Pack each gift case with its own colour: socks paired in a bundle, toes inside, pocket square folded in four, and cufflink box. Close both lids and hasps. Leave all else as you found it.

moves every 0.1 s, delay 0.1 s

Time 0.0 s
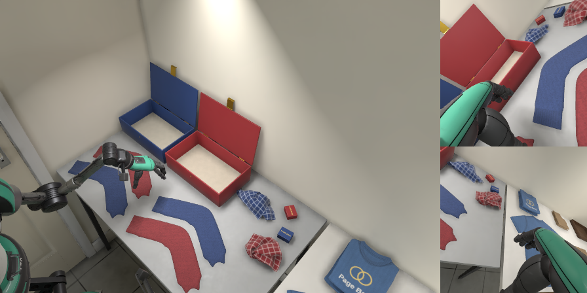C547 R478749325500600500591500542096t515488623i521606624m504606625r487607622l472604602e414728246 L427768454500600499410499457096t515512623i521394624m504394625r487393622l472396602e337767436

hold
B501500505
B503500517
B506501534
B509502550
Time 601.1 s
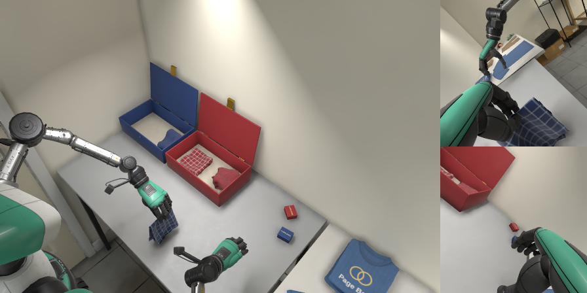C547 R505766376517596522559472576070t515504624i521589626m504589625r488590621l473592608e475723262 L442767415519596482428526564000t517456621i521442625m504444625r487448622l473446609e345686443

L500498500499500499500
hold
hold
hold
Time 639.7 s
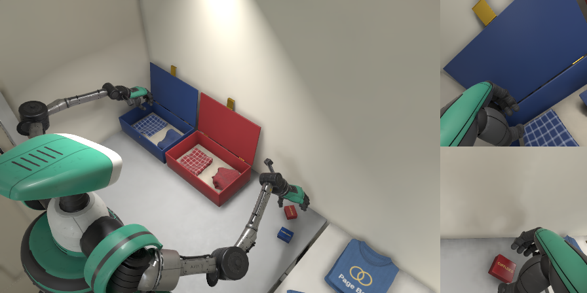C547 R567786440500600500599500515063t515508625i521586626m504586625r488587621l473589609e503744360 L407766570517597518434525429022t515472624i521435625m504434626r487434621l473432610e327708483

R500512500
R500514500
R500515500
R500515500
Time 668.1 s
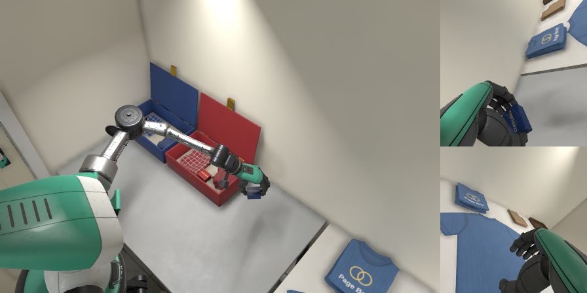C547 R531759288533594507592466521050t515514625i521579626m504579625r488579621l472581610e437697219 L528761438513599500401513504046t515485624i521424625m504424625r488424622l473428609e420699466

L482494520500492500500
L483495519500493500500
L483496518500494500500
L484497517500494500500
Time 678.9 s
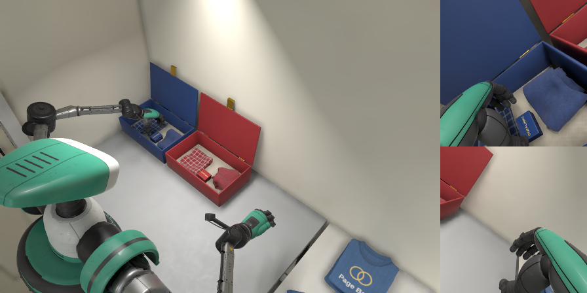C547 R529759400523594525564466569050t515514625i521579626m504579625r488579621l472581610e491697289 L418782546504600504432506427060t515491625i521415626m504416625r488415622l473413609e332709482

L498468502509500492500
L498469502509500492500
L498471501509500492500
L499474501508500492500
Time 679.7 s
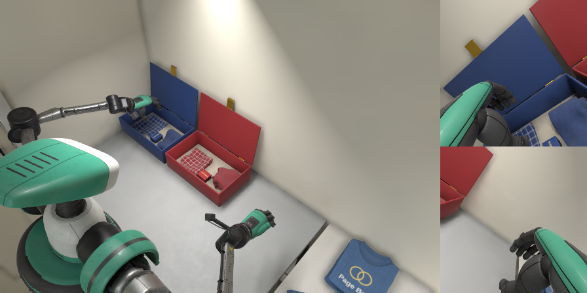C547 R529759399523594525564466569050t515514625i521579626m504579625r488579621l472581610e491697289 L418761548523594525436534431060t515491625i521415626m504416625r488415622l473413609e319709476

hold
hold
L502494500501500499500t500495500i500505500m500505500r500505499l500505500
L505487499502500498500t500490500i500511500m500511500r500511499l500511500
L508480499504500497500t500489500i500512500m500512500r500512500l500511500
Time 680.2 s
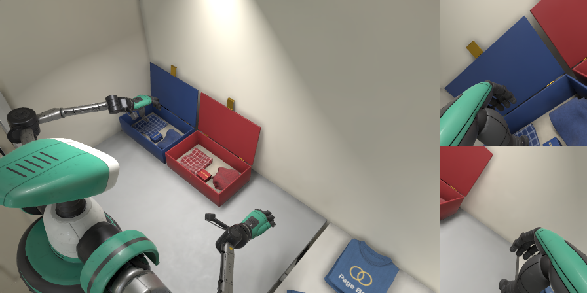C547 R529759400523594525564466569050t515514625i521579626m504579625r488579621l472581610e491697289 L418760548524594526437535431058t515490625i521417626m504417625r488416622l473415609e319709476

L510476500505500496500t500490500i500507500m500510500r500506500l500509500
L512474501505500495500t500496499i500502499m500501500r500505500e502494502
L515472501506500495500t500500499i500503500m500501500r500502500l500501500
L518471502506500495500t500501500i500501500r500503500l500501500
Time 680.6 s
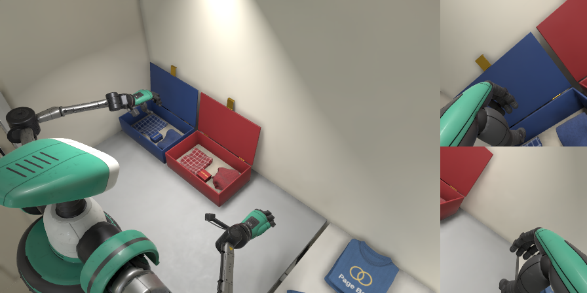C547 R529759400523594525564466569050t515514625i521579626m504579625r488579621l472581610e491697289 L422751549529590531439543434034t515478624i521428625m504429625r488428622l473427609e319708476

L520472503506500495500t501495500i500503500m500503500r500501500
L521474505505500494500t500499500m500502500
L523476505505500495500t500498500m500501500
L524478506505500495500t500494499i500504500m500502500
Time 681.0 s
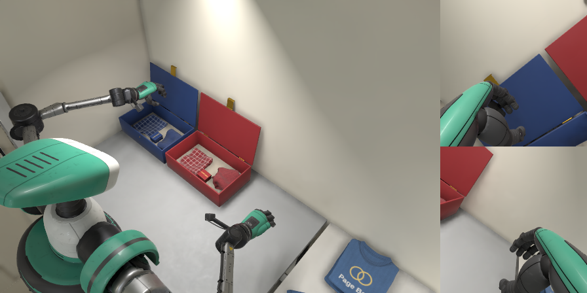C547 R529759400523594525564466569050t515514625i521579626m504579625r488579621l472581610e491697289 L430740550535585538442552437030t515476624i521430625m504430625r488430622l473428609e323706478

L526480507505500496500t500499500i500501500m500501500
L527482509504500496500i500499500m500499500
L527484509504500496500m500499500
L525487510504500497500e522494507
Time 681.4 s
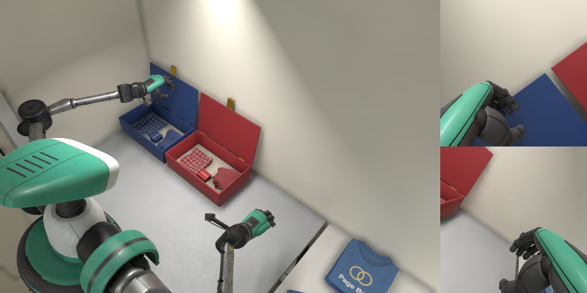C547 R529759400523594525564466569050t515514625i521579626m504579625r488579621l472581610e491697289 L441732553540581543445559441027t515474624i521432625m504431625r488430622l473428609e331704482

L523490509503500498500
L520491508502499498500
L516494506
L509497504501500499500
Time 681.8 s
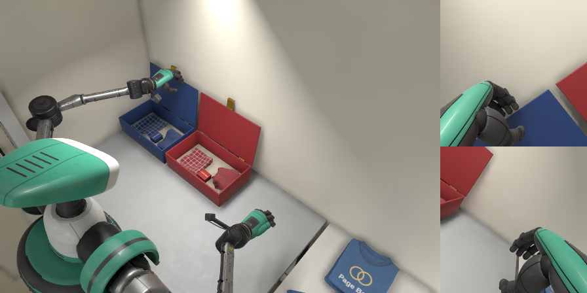C547 R529759400523594525564466569050t515514625i521579626m504579625r488579621l472581610e491697289 L450727557543578546447563443029t515475624i521431625m504431625r488430622l473428609e340702484

hold
hold
hold
hold
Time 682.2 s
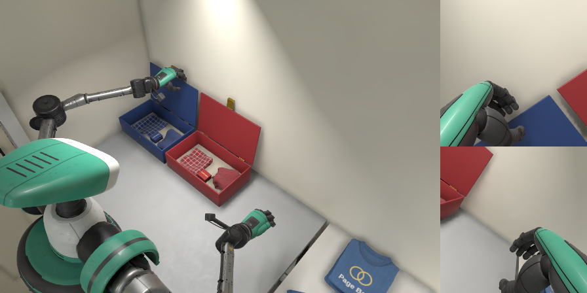C547 R529759400523594525564466569050t515514625i521579626m504579625r488579621l472581610e491697289 L453727558543577547448564444029t515475624i521431625m504431625r488430622l473428609e343702485

hold
L501500501
L501500502501500499500
L502500502
L502501502501500499500
L502501502501500499500
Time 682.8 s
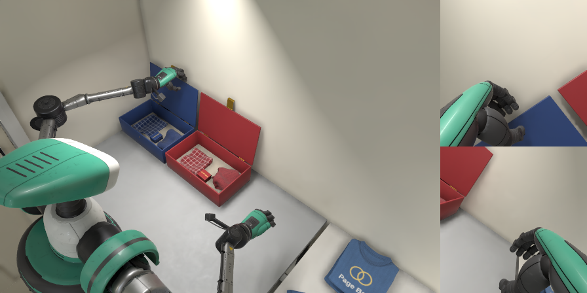C547 R529759400523594525564466569050t515514625i521579626m504579625r488579621l472581610e491697289 L453727559544576548448565444029t515475624i521431625m504431625r488430622l473428609e343703485

L502502503502499498500
L503502503
L503503503501500499500
L500499500500500500500
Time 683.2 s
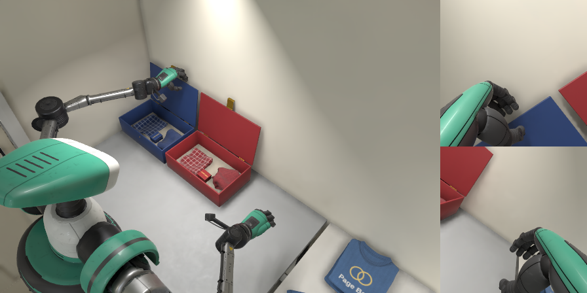C547 R529759399523594525564466569050t515514625i521579626m504579625r488579621l472581610e491697289 L454727560545574549450567445029t515475624i521431625m504432625r488430622l473428609e344705485

L499499500500500500500m500498501
Lm500498501
hold
hold
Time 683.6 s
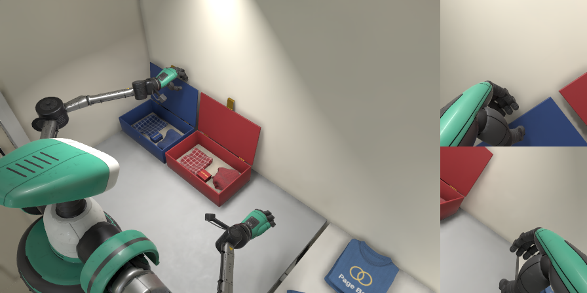C547 R529759399523594525564466569050t515514625i521579626m504579625r488579621l472581609e491697289 L454727560546574550450567446029t515475624i521431625m504431625r488430622l473428609e344705485

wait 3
L500500500501500499500
L500501500m499498500
L500501500502500498500
L500501500
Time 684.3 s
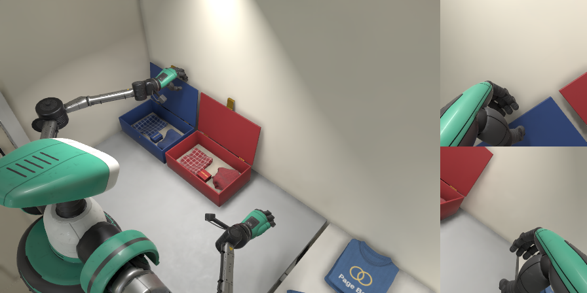C547 R529759400523594525564466569050t515514625i521579626m504579625r488579621l472581610e491697289 L454727560546573551451568446029t515475624i521431625m504431625r488430622l473428609e343706485

L500501500502500498500
L500501500502501498500m500499500
L500502500502501498500m501499500
L500502500502500498500
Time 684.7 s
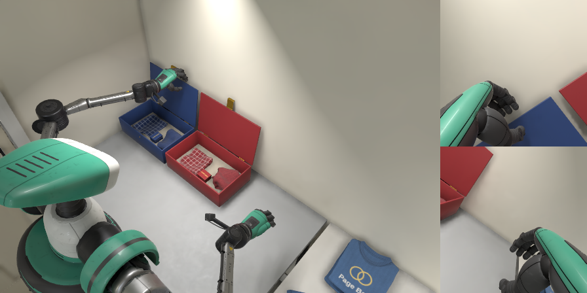C547 R529759400523594525564466569050t515514625i521579626m504579625r488579621l472581610e491697289 L454728560548570552452571449030t515475624i521431625m503430625r488430622l473428609e343708485

L500502500502500498500
L500502500503500498500m500501500
L499502500503500498500
L500503500503500497500
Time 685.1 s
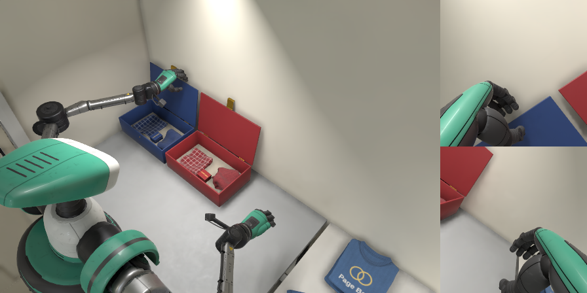C547 R529759400523594525564466569050t515514625i521579626m504579625r488579621l472581610e491697289 L455729560550567555454574451030t515475624i521431625m504430625r488430622l473428609e342710485

L500502500503500497500
L501503501503500497500
L501503501503500497500
L501504501
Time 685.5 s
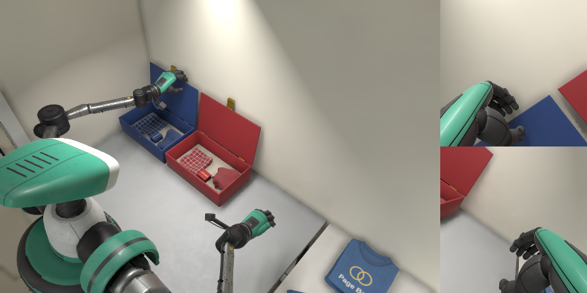C547 R529759400523594525564466569050t515514625i521579626m504579625r488579621l472581610e491697289 L455730560553563557457578454029t515475624i521431625m504431625r488430622l473428609e342714485

L500503500
L500504500
L500505500
L500506500
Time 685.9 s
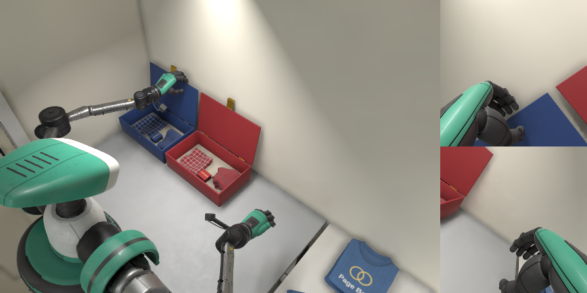C547 R529759400523594525564466569050t515514625i521579626m504579625r488579621l472581610e491697289 L455731560553562558458579455029t515475624i521431625m504431625r488430622l473428609e342716485

L500505500
L500505500
L500506500
L500499500
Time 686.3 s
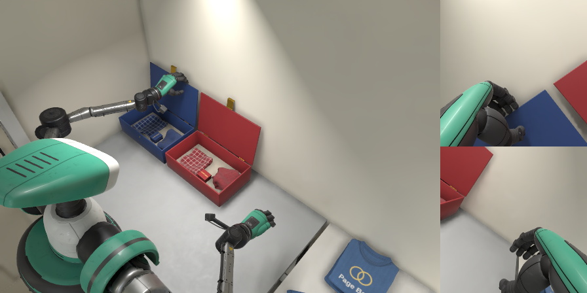C547 R529759399523594525564466569050t515514625i521579626m504579625r488579621l472581610e491697289 L455733560554561558458579455031t515475624i521429625m504429625r488430622l473428609e342717485

Lm500502500
Li500503500m500503500
Li500501500m500501500
hold
hold
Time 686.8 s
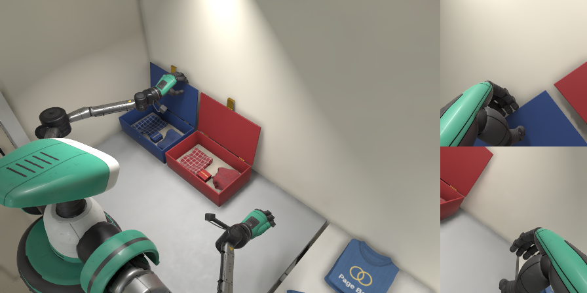C547 R529759400523594525564466569050t515514625i521579626m504579625r488579621l472581610e491697289 L455732560554562558458579455030t515475624i521430626m504430626r488430622l473428609e342717485

hold
L500501500
L499501500i501501500
L498501499
L498501498499499500500
L497501496i500502499m500502499
L496500496499500501500
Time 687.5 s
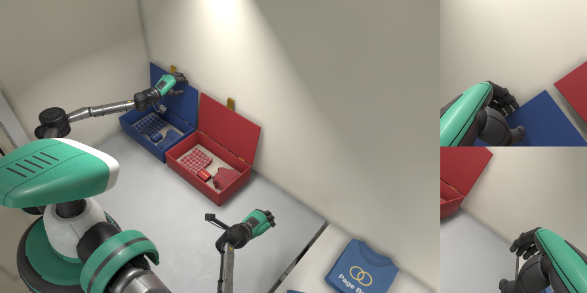C547 R529759399523594525564466569050t515514625i521579626m504579625r488579621l472581610e491697289 L454733560553562558458579455031t515475624i522430626m504430626r488430622l473428609e342717485

L495500495
L495500495499500502500i499503500
L495500494498500502500
L495500494m500503500
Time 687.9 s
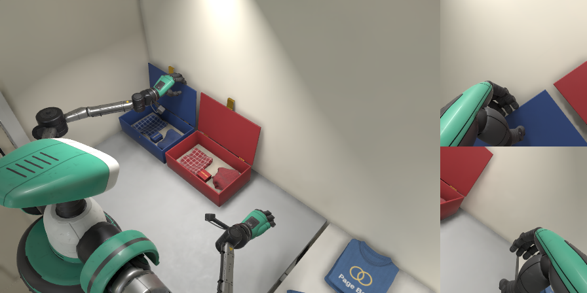C547 R529759399523594525564466569050t515514625i521579626m504579625r488579621l472581610e491697289 L453732558553563557457578454030t515475624i521430625m504430625r488430622l473428609e339716484

L494501494498500501500
L494501494498500502500i500503500
L494501494498500502500
L494501494498500502500i500504499
